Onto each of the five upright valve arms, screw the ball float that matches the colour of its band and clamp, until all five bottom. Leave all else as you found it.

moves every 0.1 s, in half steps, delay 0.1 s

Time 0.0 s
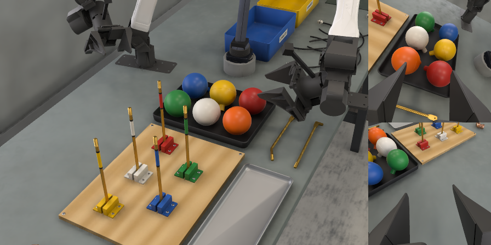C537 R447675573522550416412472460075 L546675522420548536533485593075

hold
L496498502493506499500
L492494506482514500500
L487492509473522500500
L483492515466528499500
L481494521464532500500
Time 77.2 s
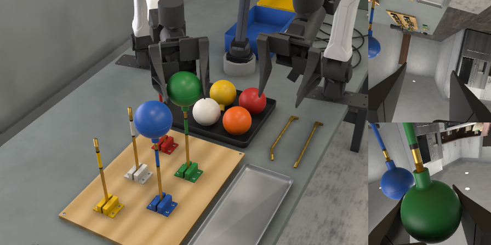C537 R498640469517491402598497517075 L543644458451540422585505448075

R547498553498480496500
R558500585501472497500
R543502590501478497500
R530502572502484499500
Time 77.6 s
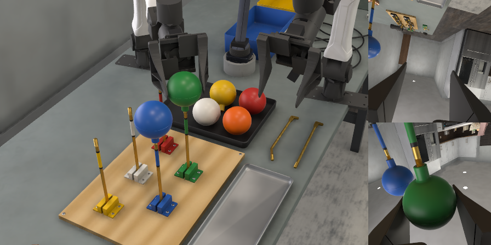C537 R500639476521490403598496521075 L543644458451540422585505448075

R497502530500500500500
R465502488500516500500
R443500448501526502500
R433498420499530503500
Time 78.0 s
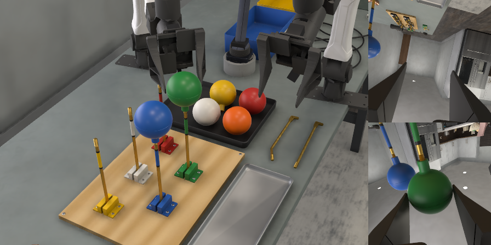C537 R498640479519491402598497519075 L543644458451540422585505448075

R443496421499526503500
R450496445498522501500
R450496467
hold
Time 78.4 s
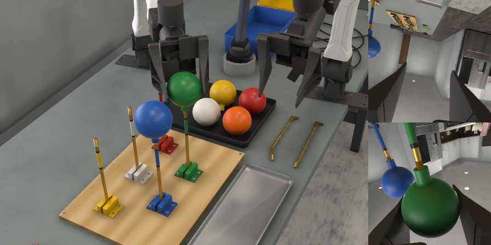C537 R498640471517491402598497517075 L543644458451540422585505448075

R448498481499518503500
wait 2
R484496495500504500500
R519496511499492498500
R542496544499480498500
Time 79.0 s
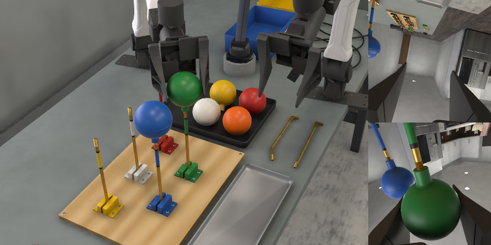C537 R499640470518491402598497518075 L543644458451540422585505448075

R551496575501474497500
R538500584501478497500
R525500568501486497500
R495500530500500500500
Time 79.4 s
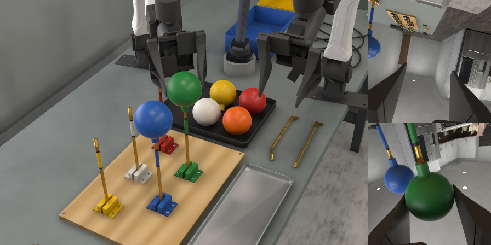C537 R500640478522490403597496522075 L544644458451540422585505448075

R463500489501516502500
R443498453502526504500
R431494425500532504500
R441494427499528503500
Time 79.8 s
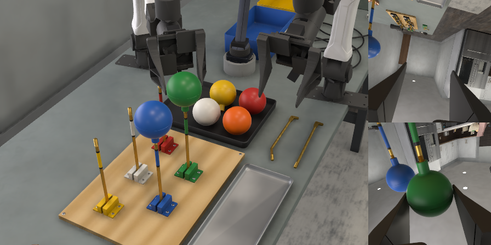C537 R498640477519492402598496519075 L543644458451540422585505448075

R450494445496524502500
R449498465
R449500474498520501500
R447500480
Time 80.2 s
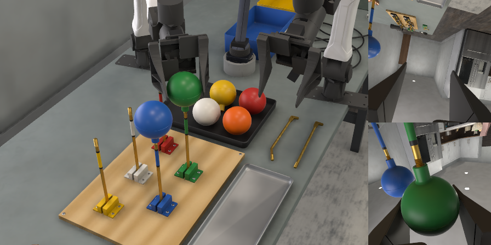C537 R498640471517491402598497518075 L543644458451540422585505448075

hold
R452500484499518503500
R470498493498510501500
R490496503498502501500
R513496513497494499500
R531494527499486498500
R534494546499484498500
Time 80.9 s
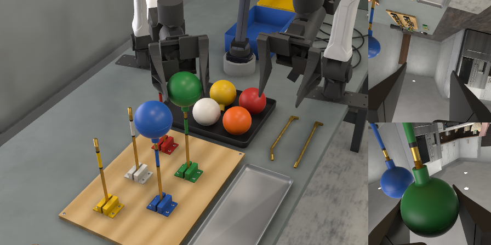C537 R500640472520491402598497520075 L543644458451540422585505448075

R527492567
R509492594497490499500
R492492614497496499500
R482502623500494504500
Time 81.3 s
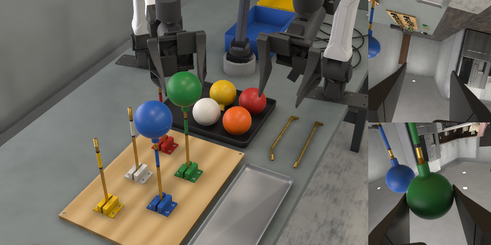C537 R499640480521491403598497521075 L544644458451540422585505448075

R478508612499490512500
R488520587498480519500
R505534572499470525500
R513538561498464528500
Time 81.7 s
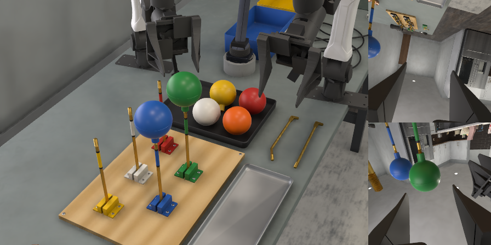C537 R497641498529492405596504529075 L544644458451540422585505448075

R517534556498462528500
R521530555498460528500
R523526554497460526500
R521530555497458526500
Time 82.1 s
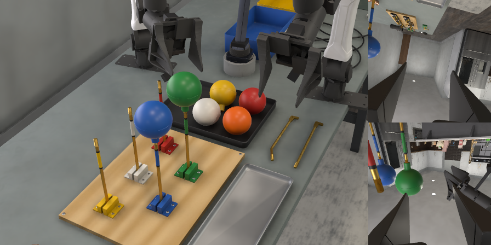C537 R501646507551497414585519550075 L544644458451540422585505448075

R520532553498460528500
R519532551498460528500
R519530551496460527500
R521524550496460527500
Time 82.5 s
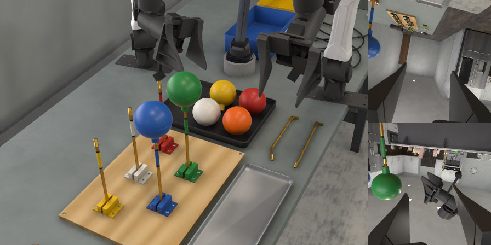C537 R505650515570505429567532568075 L544644458451540422585505448075

R520520548495460525500
R522524547495460525500
R523524546495458525500
R525520546495458525500
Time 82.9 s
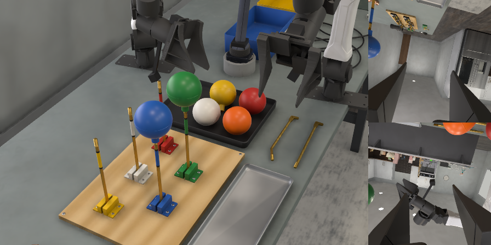C537 R510656524584516448543541581075 L544644458451540422585505448075

R525520546495458525500
R525524546495458525500
R526530547496458524500
R525530550498458523500
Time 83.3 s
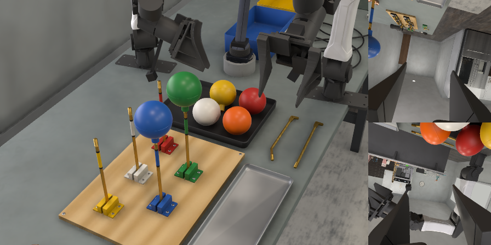C537 R514660532591528468516548587075 L544644458451540422585505448075

R525530550498460523500
R522528547496460524500
R521530546496460524500
R521530546496460524500
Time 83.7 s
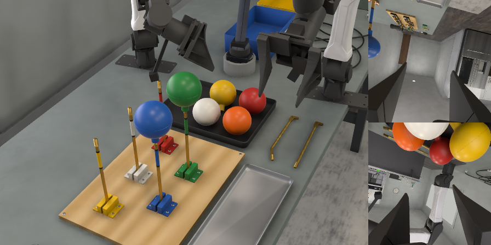C537 R517666540591541489489549587075 L544644458451540422585505448075

R524532548496460524500
R522536549496458524500
R518544545496460524500
R511568535497468521500
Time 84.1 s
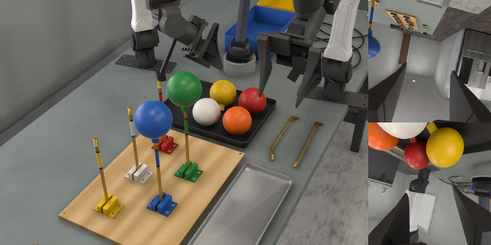C537 R521672548585553510462546580075 L544644458451540422585505448075

R506590526499478516500
R502588517
R500572513501494506500
R500544509
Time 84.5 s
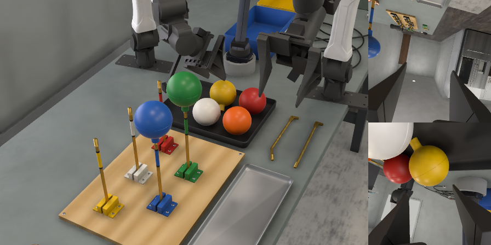C537 R523684552579559519450543575075 L544644458451540422586505448075

hold
hold
hold
R507520505501498502500
R517528507
